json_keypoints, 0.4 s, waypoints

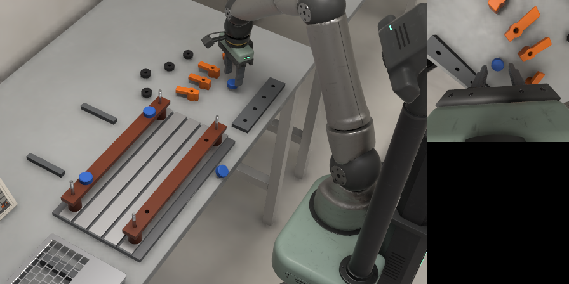R 481 -213 35, 0 0 -100, 87 -49 0, 48. Base. Camera -190 1128 1349, 32 -60 -73, -85 -52 5
{"arm": {"points": [481.6, -213.7, 154.9, 452.0, -196.5, 35.1, 510.8, -229.9, 34.8]}, "base": [0.0, 0.0, 0.000]}

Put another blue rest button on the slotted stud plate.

{"arm": {"points": [481.0, -212.8, 132.2, 451.5, -195.7, 12.3, 510.3, -229.0, 12.1]}, "base": [0.0, -0.1, 0.000]}
